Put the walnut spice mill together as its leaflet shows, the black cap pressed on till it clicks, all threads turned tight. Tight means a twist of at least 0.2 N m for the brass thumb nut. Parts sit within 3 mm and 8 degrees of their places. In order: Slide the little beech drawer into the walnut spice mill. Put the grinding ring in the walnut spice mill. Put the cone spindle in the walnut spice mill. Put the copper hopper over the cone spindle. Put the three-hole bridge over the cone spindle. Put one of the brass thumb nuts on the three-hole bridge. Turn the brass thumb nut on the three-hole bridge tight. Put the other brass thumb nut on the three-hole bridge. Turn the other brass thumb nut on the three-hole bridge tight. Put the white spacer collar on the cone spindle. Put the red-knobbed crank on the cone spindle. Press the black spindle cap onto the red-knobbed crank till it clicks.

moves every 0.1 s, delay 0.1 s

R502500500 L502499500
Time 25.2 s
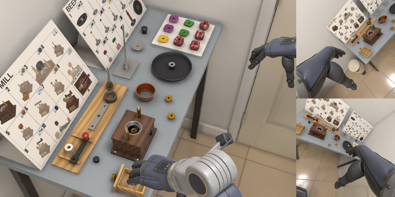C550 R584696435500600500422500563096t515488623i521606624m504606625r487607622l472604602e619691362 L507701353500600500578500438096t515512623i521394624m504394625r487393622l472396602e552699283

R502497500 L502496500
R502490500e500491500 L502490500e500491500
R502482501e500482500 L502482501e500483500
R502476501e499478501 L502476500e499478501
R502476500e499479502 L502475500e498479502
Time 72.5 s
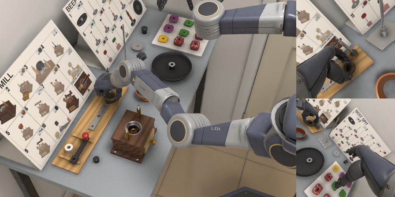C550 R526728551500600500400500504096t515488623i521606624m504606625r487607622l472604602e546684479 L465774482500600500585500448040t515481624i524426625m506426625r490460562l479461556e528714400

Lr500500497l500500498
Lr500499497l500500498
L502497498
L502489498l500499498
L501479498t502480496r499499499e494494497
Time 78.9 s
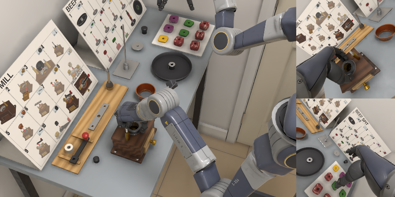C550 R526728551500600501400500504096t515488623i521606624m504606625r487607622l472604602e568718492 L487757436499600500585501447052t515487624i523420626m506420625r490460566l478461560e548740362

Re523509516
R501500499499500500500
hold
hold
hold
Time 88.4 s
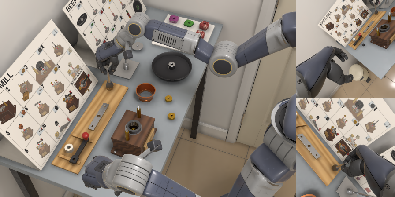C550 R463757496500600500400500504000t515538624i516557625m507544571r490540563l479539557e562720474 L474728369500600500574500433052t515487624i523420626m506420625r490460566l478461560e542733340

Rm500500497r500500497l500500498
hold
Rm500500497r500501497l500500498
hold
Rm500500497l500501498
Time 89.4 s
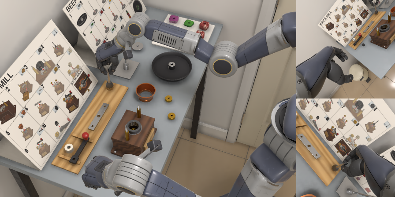C550 R463757496500600500400500504000t515538624i517558625m507544563r490541556l478540552e562720474 L474728369500600500574500433052t515487624i523420626m506420625r490460566l478461560e542733340

R500472491
R499472482499501500500
R498475468
R498479456500502501500
R502483450500503501500
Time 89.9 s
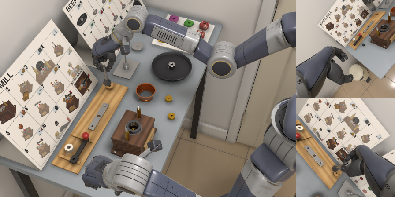C550 R462743485499600500400499505000t515539624i517558625m507545562r490542556l478541551e559718470 L474728369500600500574500433052t515487624i523420626m506420625r490460566l478461560e542733340

R507485449500503500500t503516494i502484494r500501500
R513486451500502500500
R519486453500502500500
R525486455500502500500
R530487458500502501500
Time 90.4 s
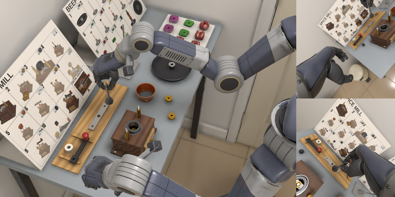C550 R467735457498600500401498510000t516539624i517558625m507545562r490543556l478541551e562722459 L474728369500600500574500433052t515487624i523420626m506420625r490460566l478461560e542733340

R534487461500502501500
R537489465500502500500
R533497474500502499500
R526506482500502499500
R516514491
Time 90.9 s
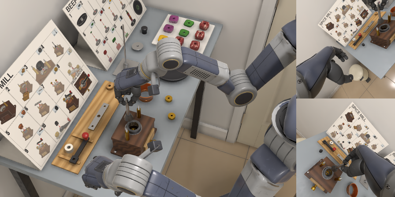C550 R485731438497600500401497515000t516539624i517558625m507545562r490543556l478541551e571729451 L474728369500600500574500433052t515487624i523420626m506420625r490460566l478461560e542733340

R507517497
R502511500 L501499501
hold
hold
hold
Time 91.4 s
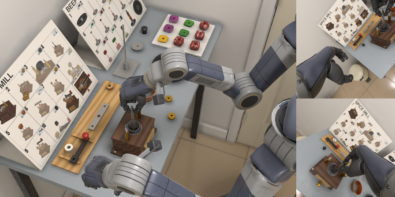C550 R487737436497600500401497515000t516539624i517558625m507545562r490543556l478541551e575732451 L473728369500600500574500433052t515487624i523420626m506420625r490460566l478461560e542732340

R502499502
R501501503
R500503503
R500504502
R501504501
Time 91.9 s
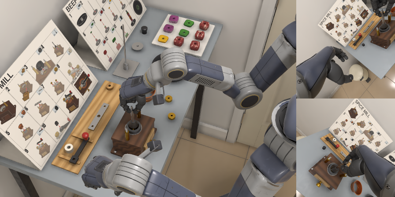C550 R487738437497600500401497515000t516539624i517558625m507545562r490543556l478541551e576733451 L474728369500600500574500433052t515487624i523420626m506420625r490460566l478461560e542733340

R502504501
R502504501
R501504501
R501505500
R502505500
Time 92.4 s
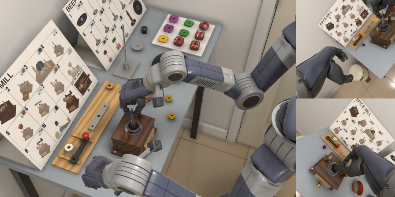C550 R487741437497600500401497515000t516539624i517558625m507545562r490543556l478541551e577734452 L474728369500600500574500433052t515487624i523420626m506420625r490460566l478461560e542733340

R502504500
R502504501
R502504500
R502504500
R502503500t503515494
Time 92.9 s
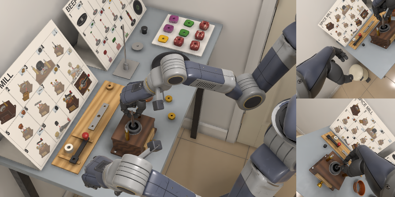C550 R487744437497600500401497515000t516539624i517558625m507545562r490543556l478541551e579735452 L474728369500600500574500433052t515487624i523420626m506420625r490460566l478461560e542733340

hold
hold
Rt502508497i501492497
Rt499500500i500500501
Rt500499500i500502500
Rt500498500i500502500
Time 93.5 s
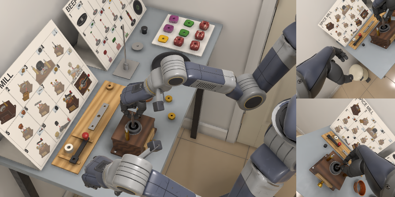C550 R487744437497600500401497515000t516538624i516558626m507545562r490543556l478541551e579735452 L474728369500600500574500433052t515487624i523420626m506420625r490460566l478461560e542733340

Rt500496500i500503499
Rt499494500i499504500m500500502r500499502l500499501
Ri499503500m500499507r500497503l501497503
Rm500499505r500498506l501498505
Rt500498500m499499507r500499504
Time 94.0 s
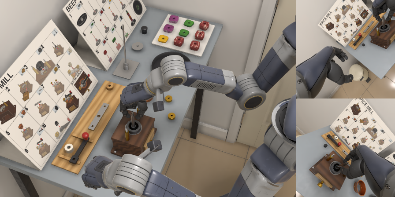C550 R487745437497600500401497515007t515532624i516563626m507544565r490541558l478540552e579735452 L474728369500600500574500433052t515487624i523420626m506420625r490460566l478461560e542733340

Rm499500505
Rm500500505r500500502l500500502
Rr500500502
Rr500500502l500500502
R502496501r500500502
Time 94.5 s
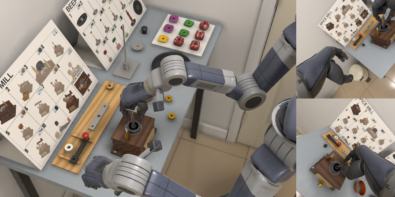C550 R487745437497600500401497515008t515530624i516564626m507543573r490540563l478539557e579735452 L474728369500600500574500433052t515487624i523420626m506420625r490460566l478461560e542733340

R502490501r500500502l501500502
R501484500r500500502
R501478500
R502477500
R502481500
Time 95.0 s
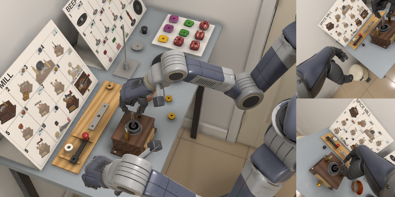C550 R487738437497600500401497515009t515530624i516564625m507543574r490540566l479539560e576733451 L474728369500600500574500433052t515487624i523420626m506420625r490460566l478461560e542733340

R501488501
R501494501
hold
hold
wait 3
R501501501
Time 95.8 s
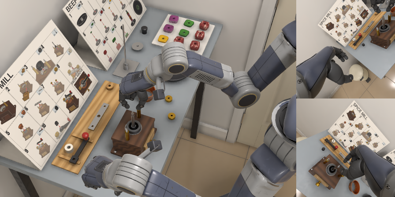C550 R488733437497600500401497515009t515530624i516564625m507543574r490540566l479539560e573731451 L474728369500600500574500433052t515487624i523420626m506420625r490460566l478461560e542733340

hold
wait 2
Rt500499500i500502500m500500501
Rt499490502i500513502m499500509
Rt499475503i501526502m498514535
Rt500465500i504533500m498539547
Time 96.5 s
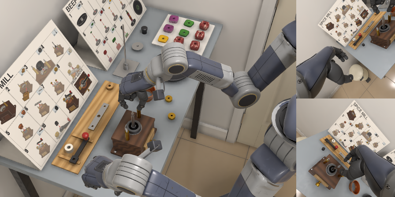C550 R487733437497600500401497515019t515524625i516572627m506543581r490540566l479539560e573731451 L474728369500600500574500433052t515487624i523420626m506420625r490460566l478461560e542733340

Rt501469497i507527497m499559537
Ri507516497m502542515
Rm502524501
Rm501510499
hold
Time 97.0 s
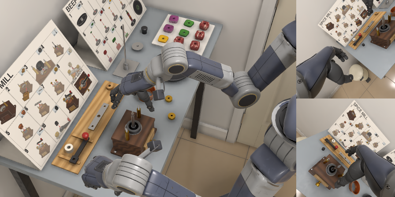C550 R487733437497600500401497515096t515488623i524605625m506602625r490540566l479539560e573731451 L474728369500600500574500433052t515487624i523420626m506420625r490460566l478461560e542733340

R502501504t500508501i500495500m500494500
R504505511t500509501m500494500
R506510521500501500500t500508501i500497500m500494500
R507515530i500501499m500496500
R508519537500501500500i500503498
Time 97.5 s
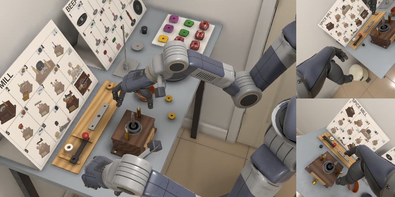C550 R489736443497600500401497516085t515497624i523596627m506598625r490540566l479539560e576733453 L474728369500600500574500433052t515487624i523420626m506420625r490460566l478461560e542733340

R509521540500501500500i500506498m500499500
R509521541500501499500t500505500m500498500r500500499l500500499
R509521541500502499500t499500500m500499500r500500501l500501500
R509521541t500499500i501503498r500500501
R509522541500501500500r500500501
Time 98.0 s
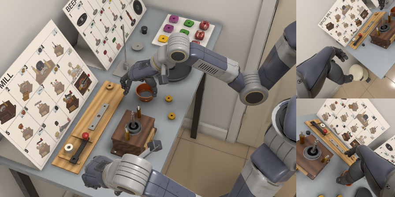C550 R493748465499600500402499518081t515499625i523597627m506595625r490540566l479539559e584739460 L474728369500600500574500433052t515487624i523420626m506420625r490460566l478461560e542733340

R508521539500501500500t500499500i501503498m500501500
R508518535500501500500r500500499l500499500
R507514528500501500500i500504498
R505510521500501500500t500503500i500507498m500498500
R504507513t500510501i500504499m500495500r500500498l500500498
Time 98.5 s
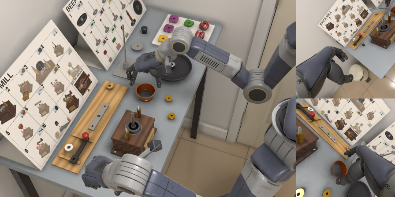C550 R497759484499600500402499520083t515498625i523595627m506596625r490540566l479539560e590741464 L474728369500600500574500433052t515487624i523420626m506420625r490460566l478461560e542733340

Rt500516501i500499500m500492500r500500497l501500497
Rt500496500i500501499m500502501r500500501l501500500
Rt500491499i500503498m500505500r500500502l500500502
Ri501506498
Ri501505498
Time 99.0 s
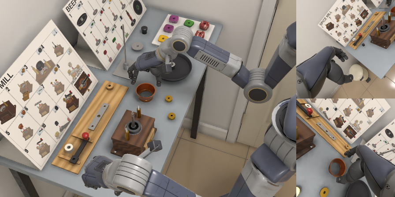C550 R497760486499600500402499520080t515500625i523594628m506595625r490540566l479539559e591742464 L474728369500600500574500433052t515487624i523420626m506420625r490460566l478461560e542733340

R501501500i501505498
R500508501500501499500i500506498
R500516501t500506501m500497501r500500499l501500499
R500518500t500513501i500502499m500493500r500500497l501500497
R501518500t500516501i500499500m500492500
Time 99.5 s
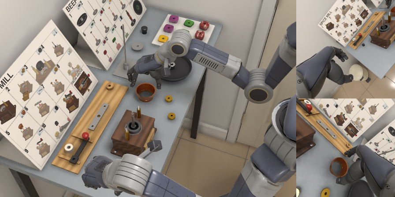C550 R497765486500600500402500521079t515501625i523596627m506594626r490540566l479539559e592742464 L474728369500600500574500433052t515487624i523420626m506420625r490460566l478461560e542733340

R502518500i500499500r500500497l501500497
R502516501t500488499i500498499m500506500r500500502l500500502
R502512501t500484499i500500499r500500502l500500502
Rt501501499i501506497m500495500r500500503l500500503
Ri501505497m500488500
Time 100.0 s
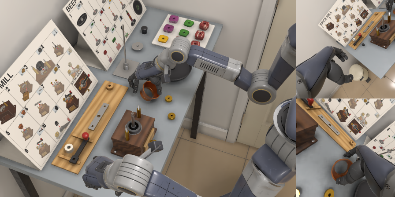C550 R497772486501600500402501521079t515497625i523588629m506594625r490540565l479539559e594743464 L474728369500600500574500433052t515487624i523420626m506420625r490460566l478461560e542732340

Rt500504500i501502497
Rt500492500i500494499
Ri500490500
Rt500503500i500502500
Rt500512500i500503500m500497499r500500499l500500499
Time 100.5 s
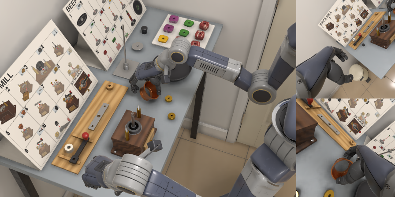C550 R497772486500600500402500521070t515498625i523585626m506582625r490540566l479539560e595743464 L474728369500600500574500433052t515487624i523420626m506420625r490460566l478461560e542733340

Rt500514500i500502500m500496499r500500497l500500497
Rt500509500i500499500
Rt500507500i500497500m500498500r500500497l501500497
Ri500497500m500497500r500500497l501501498
Rr500501498l500501498
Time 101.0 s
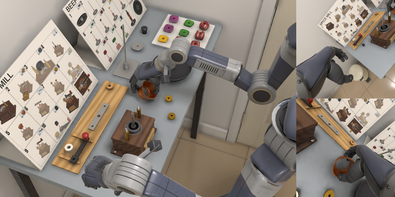C550 R497772486500600500402500521056t515512625i523587626m506578625r490540563l479539556e595743464 L474728369500600500574500433052t515487624i523420626m506420625r490460566l478461560e542733340

R501500500
Rr499501499
hold
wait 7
R499500501
R497500501t500499500m500504501r500500502l500500502
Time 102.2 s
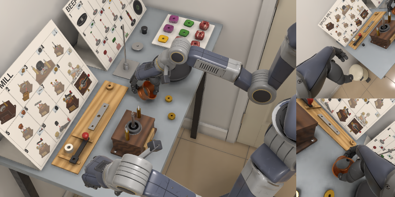C550 R497772486500600500402500521052t515513625i523586626m506576625r490541561l478540555e595743464 L474728369500600500574500433052t515487624i523420626m506420625r490460566l478461560e542732340

R496499501t500495500m500509501r500499505l500499504
R497498502
R497499502t500491500i500503500m500509500r500500502
R497499501i500502500m500505500r500500501l501500501
R497498501t500490499i500505500m500506500
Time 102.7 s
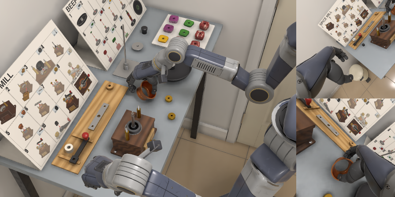C550 R494772487500600500402500521062t515509625i523586626m506585626r490540565l478539559e592742464 L474728369500600500574500433052t515487624i523420626m506420625r490460566l478461560e542733340

R497497501t500492499i500505500m500505500
R497498501t501492499i500505500m500505500
R497498501i500505500m500505500
R497497501t500496500m500504500e494497497
R497496501t500495500i500504500m500505500
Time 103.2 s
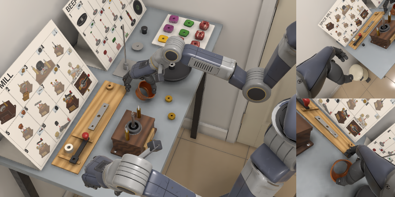C550 R492771487500600500402500521082t515497624i524594626m506594626r490540566l479539559e590741465 L474728369500600500574500433052t515487624i523420626m506420625r490460566l478461560e542733340

R498496501t500495500i500503500
R498497501i500503500m500503500
R499496501t500501501
R500495500t500503501
R501493500
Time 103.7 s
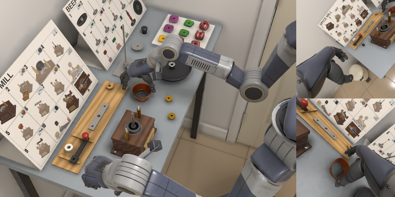C550 R490770488500600500402500521093t515491624i524600626m506599626r490540566l479539559e588740464 L474728369500600500574500433052t515487624i523420626m506420625r490460566l478461560e542732340

R502492499
R503488499
R504485499
R505485499
R505486499
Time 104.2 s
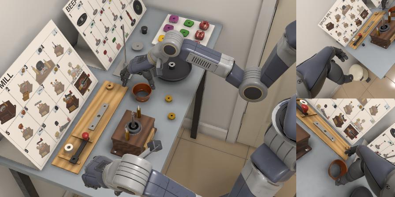C550 R491764487500600500402500521090t515494625i524600626m506599626r490540566l479539559e587740464 L474728369500600500574500433052t515487624i523420626m506420625r490460566l478461560e542732340

R505490499
R503495499
R502498500
hold
hold
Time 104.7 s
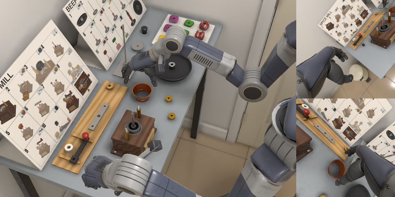C550 R492760487500600500402500521090t515494625i524600626m506599626r490540566l479539559e586739464 L474728369500600500574500433052t515487624i523420626m506420625r490460566l478461560e542732340

hold
R503508500
R505517500
R505520500
R503519500499500501500
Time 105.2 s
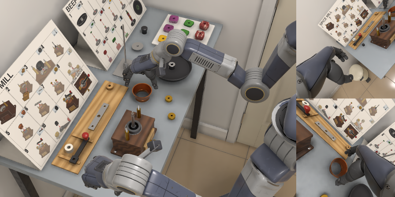C550 R493765487500600500402500521090t515494625i524600626m506599626r490540566l479539559e588740464 L474728369500600500574500433052t515487624i523420626m506420625r490460566l478461560e542732340

R502518500
R502516500500500500500
R501510500
hold
hold
